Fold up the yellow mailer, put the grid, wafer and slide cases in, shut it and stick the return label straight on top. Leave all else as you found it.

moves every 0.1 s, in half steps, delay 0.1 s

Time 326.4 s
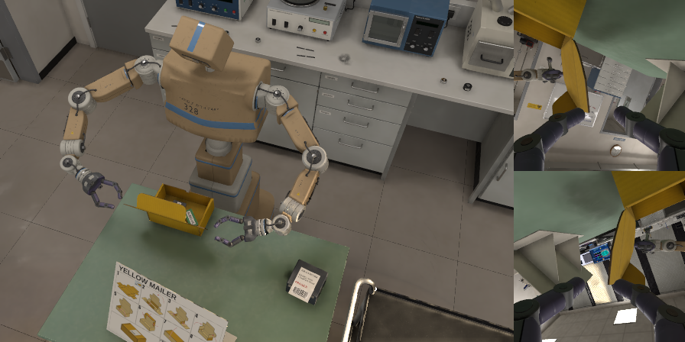C552 R365870496579520442561462569029t500477646i500523646e324831593 L466870462402521500508538408030t500524646i500477647e555831517

hold
hold
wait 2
R527496496501502498500t500505500i500495500 L473496511502500501500t500495500i500505500
R552498491503504499500 L446496519503500499500
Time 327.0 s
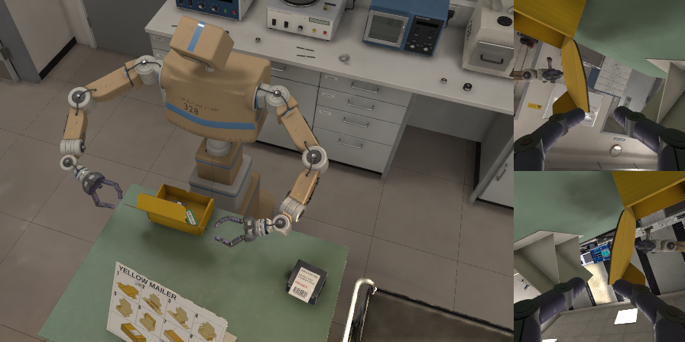C552 R365870496578521442561462569029t500477646i500523646e324831593 L466870463402521500508538408030t500524646i500477647e555831517

R556498489t500505500 L442498521t500495500i500505500
R543498490500502500500t500505500i500495500 L453496516t500495500i500505500
R536496490t500505500i500495500 L464498514t500495500i500505500
R534498492t500505500i500495500e511496481 L467496514t500495500i500505500
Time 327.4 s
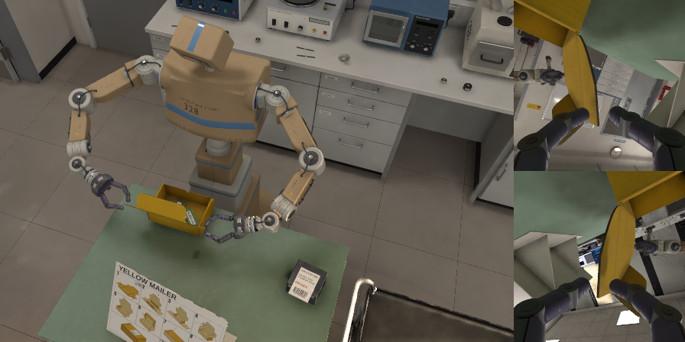C552 R375870493578521440562461567017t500483646i500517646e325832591 L454870466402521501508539408017t500517646i500483647e551832515

R522496496t500505500i500495500e508496484 L479496510t500495500i500506500
R507496500t500505500i500495500 L491496506t500495500i500506500
Rt500505500i500495500 Lt500495500i500506500
Rt500505500i500495500 Lt500495500i500506500
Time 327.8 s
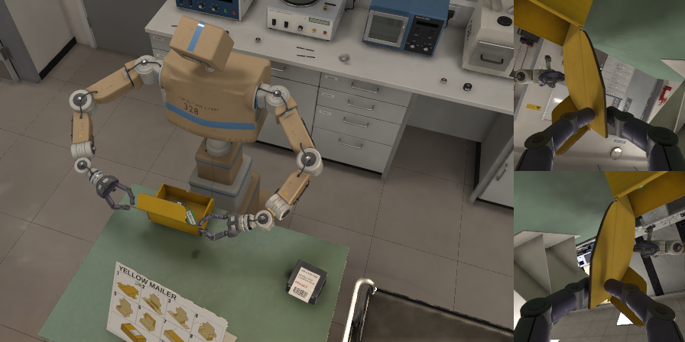C552 R379870492578521440562461567005t500489646i500511647e326831590 L451870467402521501508539408004t500511646i500489647e550832515

Rt500505500i500495500 Lt500495500i500501500
Rt500504498i500494497 Lt500491495i500515492
Rt500514492i500480489 Lt500482489i500528483
Rt500522486i500468479 Lt500476484i500538474
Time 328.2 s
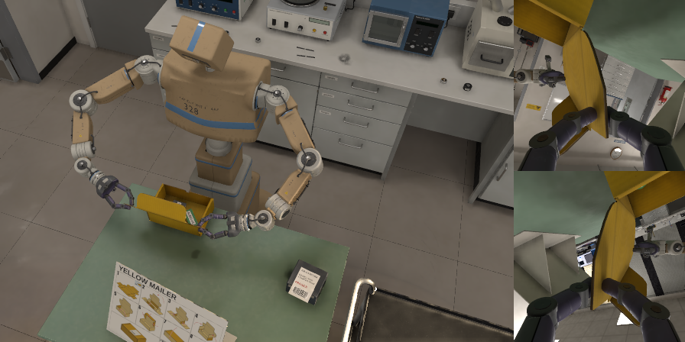C552 R379870492578521440562461568000t500492647i500509647e326831590 L451870467402521501508539408000t500507646i500491647e550832515

Rt500525485i500465476 Li500536476
R501496503500502500500 L503498502500498500500
R503494509499514504500 L504494508498486496500
R508490517499526509500 L505490518494474494500
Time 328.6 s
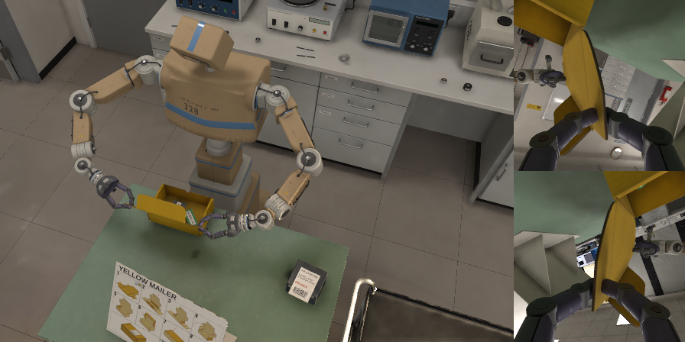C552 R379870492577521439563461567000t500494645i500507645e325831591 L450870468402521500509539409000t500507645i500493646e552831515

R513488523499532512500 L505488525493468493500
R515488524498534511500 L504488527491466492500
R517490521497534512500 L499488526491466492500
R518490519497532512500 L497488527490466493500
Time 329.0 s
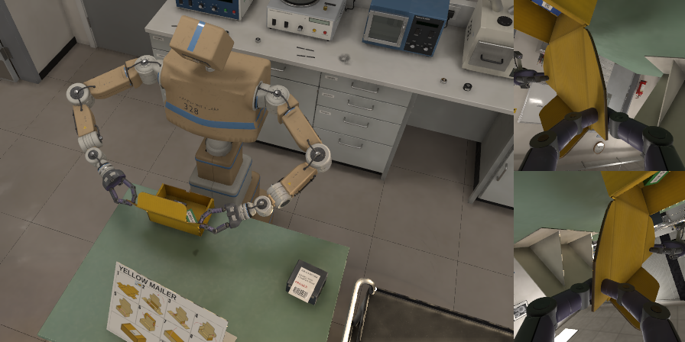C552 R381868496559525424579466551000t500494645i500507645e321829599 L451868471406526477531533411000t500507645i500493646e561829520

R523488520497532512500 L494488530490466493500
R527488521497532512500 L491488535488468492500
R534486521494532513500 L486488539487470491500e484510492
R542488521493530514500 L479490542486470493500e470520484
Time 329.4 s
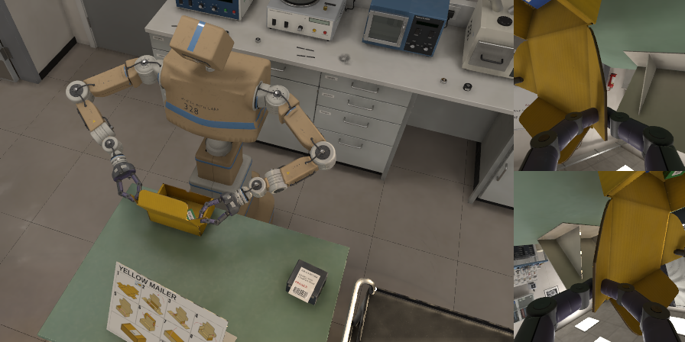C552 R385867499538528412592475532000t500494645i500507645e321831600 L451867477416528453553524419000t500507645i500494646e562831521

R547490520491528513500e528538454 L474490543484472494500
R551492517491524513500e539554449 L471494543486476496500
R546500521493518507500 L477500545491482499500
R541506528493512500500 L483506547495488504500
